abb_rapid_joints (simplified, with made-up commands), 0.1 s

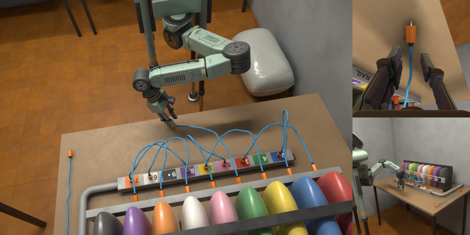R joints -36 107 87 134 -93 -104 25, 573 -95 74, 23 37 -90, -85 53 0, 30. Torso joints 601. Base. Camera 1200 -120 1078, -53 4 -85, 16 99 -5
MoveAbsJ [-35.7,106.9,86.9,133.6,-93.4,-104.1,25.1], v10, fine, tool0;
g_MoveTo 30.0;
Set_torso [600.6];
Set_base [0.0,0.0,0.0];

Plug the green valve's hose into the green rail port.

MoveAbsJ [-37.2,105.4,86.8,133.5,-93.1,-102.9,26.4], v60, fine, tool0;
Set_base [0.0,-0.1,0.0];
